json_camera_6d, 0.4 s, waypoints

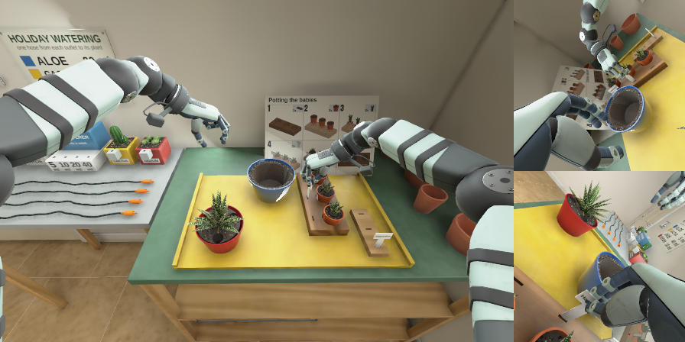R 165 35 640, -13 76 64, -99 -15 -3, 0, tips 12 36 103, 20 43 106, 5 44 105, -8 36 47. L -112 -77 536, 8 72 69, -94 29 -19, 36, tips 13 -15 104, 20 -64 105, 5 -64 105, -8 -34 55. Base. Camera 549, 0 -76 -65
{"right": {"position": [0.165, 0.035, 0.640], "rotation": [-0.073, 0.633, -0.770, -0.989, -0.145, -0.026], "gripper": 0.000, "thumb": [0.012, 0.036, 0.103], "index": [0.020, 0.043, 0.106], "middle": [0.005, 0.044, 0.105], "ring": [-0.008, 0.036, 0.047]}, "left": {"position": [-0.112, -0.077, 0.536], "rotation": [0.334, 0.637, -0.695, -0.939, 0.287, -0.188], "gripper": 0.036, "thumb": [0.013, -0.015, 0.104], "index": [0.020, -0.064, 0.105], "middle": [0.005, -0.064, 0.105], "ring": [-0.008, -0.034, 0.055]}, "base": [0.000, 0.000, 0.000]}

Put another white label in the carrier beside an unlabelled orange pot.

{"right": {"position": [0.165, 0.039, 0.644], "rotation": [-0.074, 0.633, -0.771, -0.989, -0.146, -0.025], "gripper": 0.000, "thumb": [0.019, 0.071, 0.079], "index": [0.014, 0.022, 0.094], "middle": [0.004, 0.025, 0.093], "ring": [-0.008, 0.035, 0.048]}, "left": {"position": [-0.112, -0.077, 0.535], "rotation": [0.334, 0.637, -0.695, -0.939, 0.287, -0.188], "gripper": 0.036, "thumb": [0.013, -0.015, 0.104], "index": [0.020, -0.064, 0.105], "middle": [0.005, -0.064, 0.105], "ring": [-0.008, -0.034, 0.055]}, "base": [0.000, 0.000, 0.000]}
